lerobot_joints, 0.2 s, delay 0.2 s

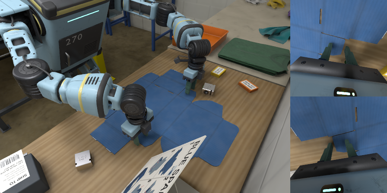R joints 108 22 -88 56 -93 81 -147, 652 -192 19, 0 8 -100, 0 100 8, 40. L joints 109 18 -89 52 -92 80 -147, 656 166 17, -1 -8 -100, 0 100 -8, 40. Torso joints 389. Base. Camera 937 -479 595, -49 55 -68, 77 64 -4
{"right_j1.pos": 108.3, "right_j2.pos": 22.5, "right_j3.pos": -88.1, "right_j4.pos": 55.8, "right_j5.pos": -92.8, "right_j6.pos": 80.9, "right_j7.pos": -146.8, "right_grip.pos": 36, "left_j1.pos": 108.8, "left_j2.pos": 18.3, "left_j3.pos": -89.4, "left_j4.pos": 51.9, "left_j5.pos": -91.6, "left_j6.pos": 80.4, "left_j7.pos": -146.7, "left_grip.pos": 37, "t1.pos": 389.1, "forward.pos": 0.0, "left.pos": 0.0, "turn_left.pos": 0.0}

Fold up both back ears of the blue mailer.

{"right_j1.pos": 107.5, "right_j2.pos": 21.9, "right_j3.pos": -88.2, "right_j4.pos": 54.3, "right_j5.pos": -93.1, "right_j6.pos": 80.0, "right_j7.pos": -147.6, "right_grip.pos": 36, "left_j1.pos": 107.9, "left_j2.pos": 17.8, "left_j3.pos": -89.5, "left_j4.pos": 50.8, "left_j5.pos": -91.9, "left_j6.pos": 79.4, "left_j7.pos": -147.3, "left_grip.pos": 37, "t1.pos": 388.9, "forward.pos": -0.1, "left.pos": 0.0, "turn_left.pos": 0.0}
